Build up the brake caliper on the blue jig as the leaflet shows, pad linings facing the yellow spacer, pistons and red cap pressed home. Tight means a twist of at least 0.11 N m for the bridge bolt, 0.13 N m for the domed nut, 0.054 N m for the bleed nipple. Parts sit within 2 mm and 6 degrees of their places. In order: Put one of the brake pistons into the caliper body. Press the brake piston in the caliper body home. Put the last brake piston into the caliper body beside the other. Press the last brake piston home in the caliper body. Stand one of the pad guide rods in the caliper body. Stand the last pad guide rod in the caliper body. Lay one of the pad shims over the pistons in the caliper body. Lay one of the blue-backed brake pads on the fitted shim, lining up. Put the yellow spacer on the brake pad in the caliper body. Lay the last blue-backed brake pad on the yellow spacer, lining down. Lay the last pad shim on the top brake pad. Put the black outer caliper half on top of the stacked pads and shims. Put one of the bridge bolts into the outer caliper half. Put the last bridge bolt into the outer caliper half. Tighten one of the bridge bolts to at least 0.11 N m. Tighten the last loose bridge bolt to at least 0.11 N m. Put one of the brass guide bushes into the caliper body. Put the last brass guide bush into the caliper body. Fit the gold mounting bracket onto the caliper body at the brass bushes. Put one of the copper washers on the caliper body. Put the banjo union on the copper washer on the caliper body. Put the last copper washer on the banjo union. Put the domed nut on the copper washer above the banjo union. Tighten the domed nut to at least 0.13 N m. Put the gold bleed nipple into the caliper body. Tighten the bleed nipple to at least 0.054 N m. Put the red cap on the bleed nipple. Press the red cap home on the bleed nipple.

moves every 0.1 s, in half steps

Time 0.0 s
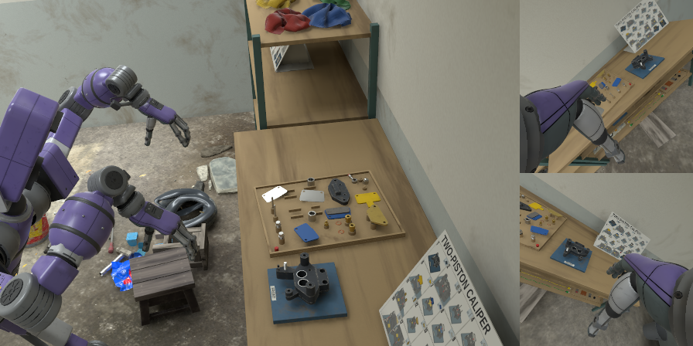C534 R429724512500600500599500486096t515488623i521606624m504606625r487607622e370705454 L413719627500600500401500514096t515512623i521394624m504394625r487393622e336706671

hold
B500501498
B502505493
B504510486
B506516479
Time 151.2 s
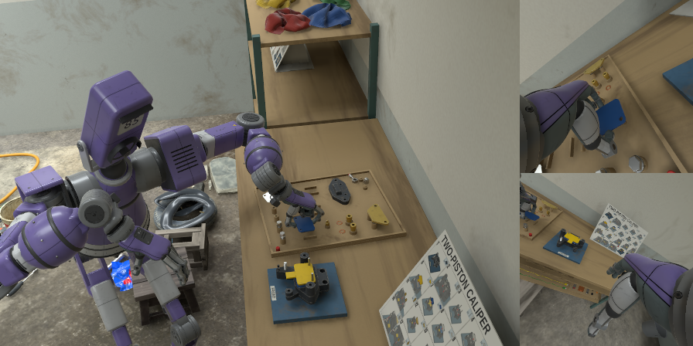C534 R424732500500600500599500486096t515488623i521606624m504606625r487607622e335716486 L512788604499600499403499477030t515484610i516422610m506456566r490459558e472739674

Lm500500497r500499498
hold
Lm500499498r500499499
hold
hold
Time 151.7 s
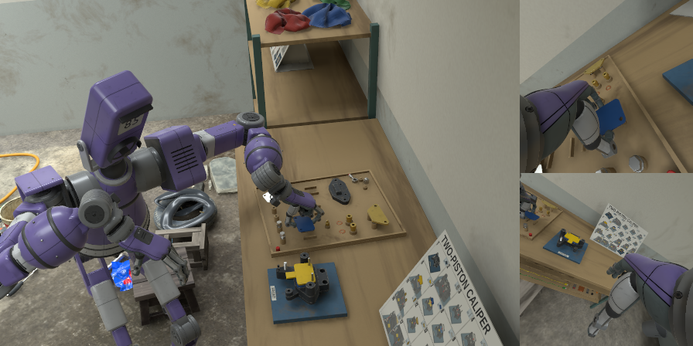C534 R424732500500600500599500486096t515488623i521606624m504606625r487607622e335716486 L512788604499600500403499477031t515484610i516422610m506455563r490457556e472739673

L500478498500504500500t501491498
L499458494500510500500
L498456484500526500500
L499466472502542500500
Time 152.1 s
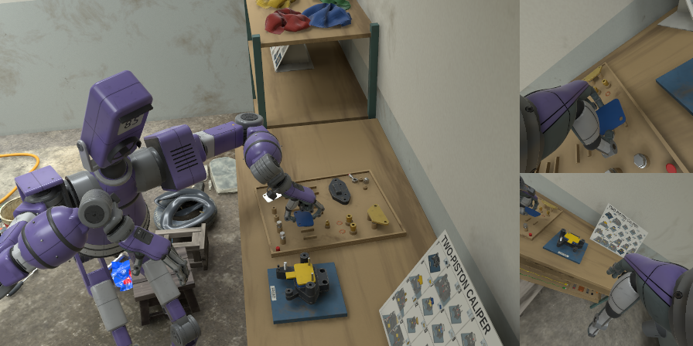C534 R424732500500600500599500486096t515488623i521606624m504606625r487607622e335716486 L512781602499600500401499490030t515484609i516422610m506455563r490457556e472739674

L497476460502558502500
L496484452500570502500
L496488450500578502500
L498488450500580500500e498494504
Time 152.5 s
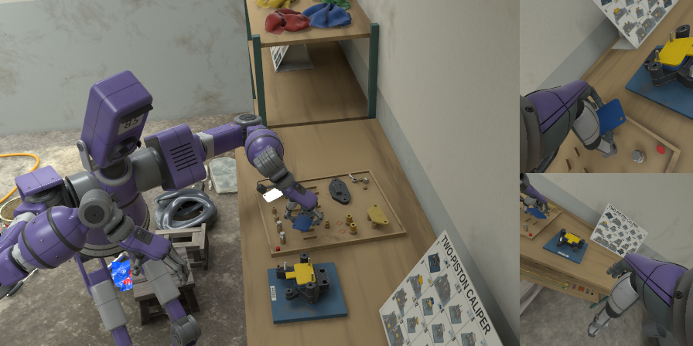C534 R424732500500600500599500486096t515488623i521606624m504606625r487607622e335716486 L511778593498600502408497539030t515484609i516422610m506455563r490457556e471740674

L498488448500580500500
L496488446500580500500
L496486448500578500500
L498488448500582502500
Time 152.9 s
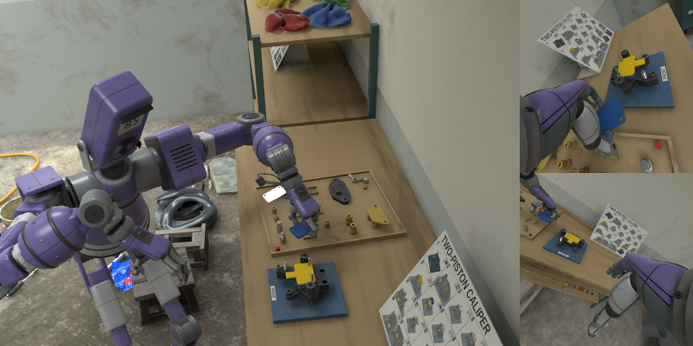C534 R424732500500600500599500486096t515488623i521606624m504606625r487607622e335716486 L510775582500600504444497582030t515484609i516422610m506455563r490457556e474738672

L498488448500580502500
L496488448500580500500
L496488448500580498500
L496488448500580500500
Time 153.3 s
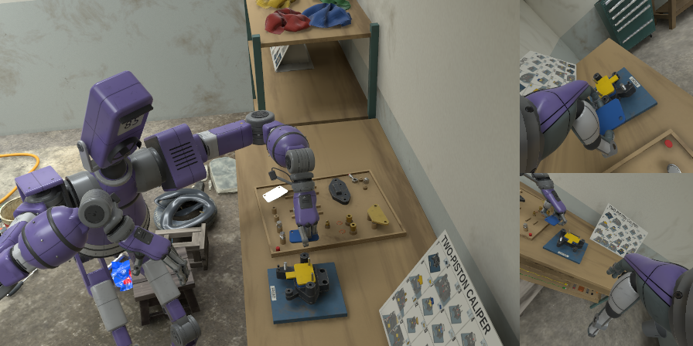C534 R424732500500600500599500486096t515488623i521606624m504606625r487607622e335716486 L510773571501600504497496600030t515484609i516422610m506455563r490457556e483732663

L496488448500580500500
L496488448500580500500
L496488450500578498500
L496486448500580498500e535458403
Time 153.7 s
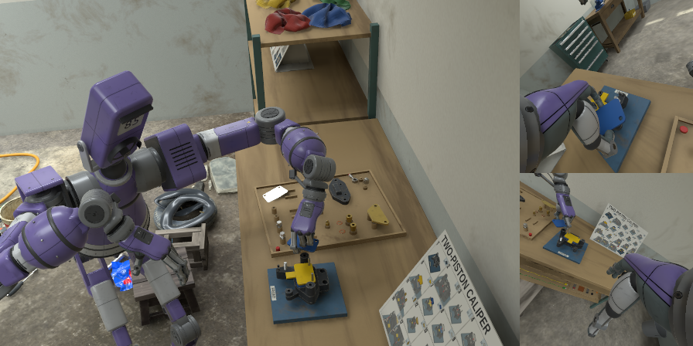C534 R424732500500600500599500486096t515488623i521606624m504606625r487607622e335716486 L509771560504600503551495586030t515484609i516422610m506455563r490457556e491722647

L496488448500580500500e528466396
L494488448500580500500e523476389
L496488450498578498500
L496490450498578498500
